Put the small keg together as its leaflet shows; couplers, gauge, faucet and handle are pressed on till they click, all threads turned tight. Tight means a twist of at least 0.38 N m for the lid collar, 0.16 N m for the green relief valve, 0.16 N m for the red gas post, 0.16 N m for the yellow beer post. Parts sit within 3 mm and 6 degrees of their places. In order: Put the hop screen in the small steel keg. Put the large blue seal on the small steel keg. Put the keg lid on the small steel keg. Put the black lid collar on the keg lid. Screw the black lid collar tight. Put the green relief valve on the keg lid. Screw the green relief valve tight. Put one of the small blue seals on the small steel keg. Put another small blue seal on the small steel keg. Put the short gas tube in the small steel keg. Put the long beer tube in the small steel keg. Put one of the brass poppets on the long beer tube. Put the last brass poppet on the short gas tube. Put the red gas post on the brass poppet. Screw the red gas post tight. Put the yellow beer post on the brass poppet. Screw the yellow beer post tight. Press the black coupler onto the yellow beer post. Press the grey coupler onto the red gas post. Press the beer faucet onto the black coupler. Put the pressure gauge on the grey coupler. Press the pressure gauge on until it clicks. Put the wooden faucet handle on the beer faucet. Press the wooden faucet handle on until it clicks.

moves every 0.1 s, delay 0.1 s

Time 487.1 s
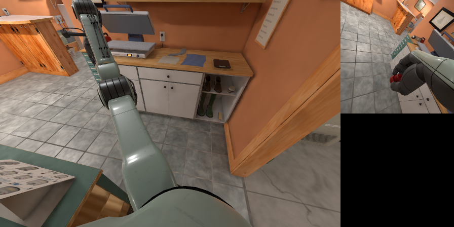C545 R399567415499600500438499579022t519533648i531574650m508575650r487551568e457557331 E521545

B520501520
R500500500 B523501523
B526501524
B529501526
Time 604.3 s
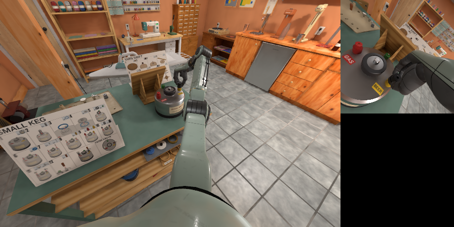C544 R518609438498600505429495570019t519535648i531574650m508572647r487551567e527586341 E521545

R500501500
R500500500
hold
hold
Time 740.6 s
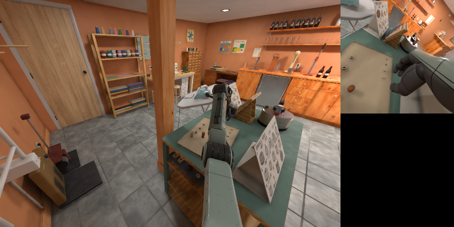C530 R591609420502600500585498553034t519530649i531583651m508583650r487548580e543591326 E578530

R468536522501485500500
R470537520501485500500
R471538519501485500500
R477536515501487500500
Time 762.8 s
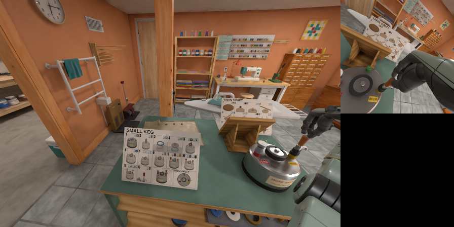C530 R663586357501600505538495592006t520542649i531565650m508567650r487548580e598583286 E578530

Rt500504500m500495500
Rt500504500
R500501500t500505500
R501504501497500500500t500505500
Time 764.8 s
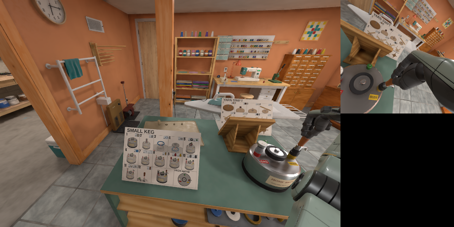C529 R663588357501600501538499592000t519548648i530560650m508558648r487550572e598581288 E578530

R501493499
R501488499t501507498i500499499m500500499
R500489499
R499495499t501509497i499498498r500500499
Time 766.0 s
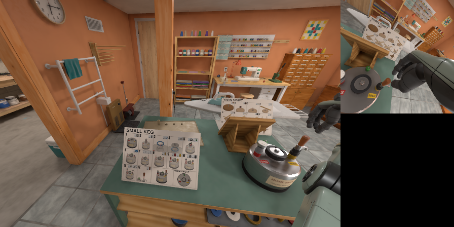C530 R663575353500600500540500592028t520533649i532580651m509579650r487550574e598571286 E578530

R500464479500502500500
R500468481500502500500
R500475485500502500500
R500481489
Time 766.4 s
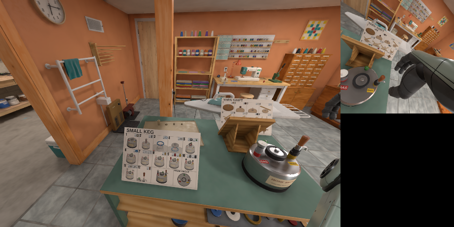C530 R663560345500600501543499590060t519517649i530596650m508596650r487549580e600561283 E578530

R500486491499501500500
R500491494
hold
hold
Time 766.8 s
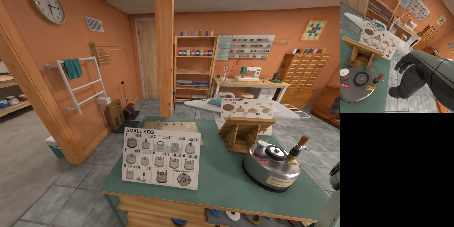C530 R663554342500600500544500590060t519517649i530596650m508596650r487549580e600556281 E578530

hold
hold
R500500500
hold
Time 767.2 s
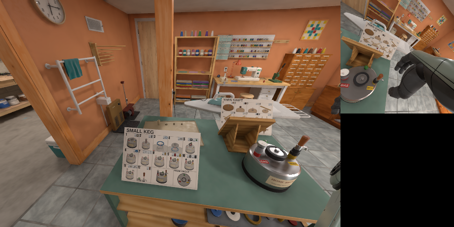C530 R663554342500600500544500590060t519517649i530596650m508596650r487549580e600556281 E578530

hold
hold
hold
hold
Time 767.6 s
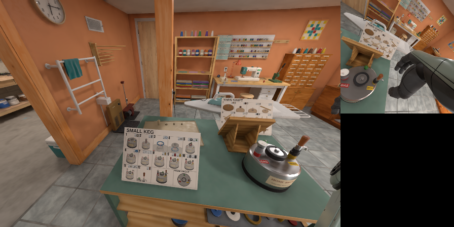C530 R663554342500600500544500590060t519517649i530596650m508596650r487549580e600556281 E578530

hold
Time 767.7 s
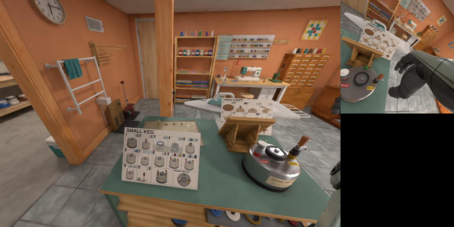C530 R663554342500600500544500590060t519517649i530596650m508596650r487549580e600556281 E578530

hold
hold
hold
hold
hold
hold
hold
hold
R500500500
hold
hold
R500500500
hold
hold
hold
hold
hold
hold
hold
hold
hold
hold
R500500500
done
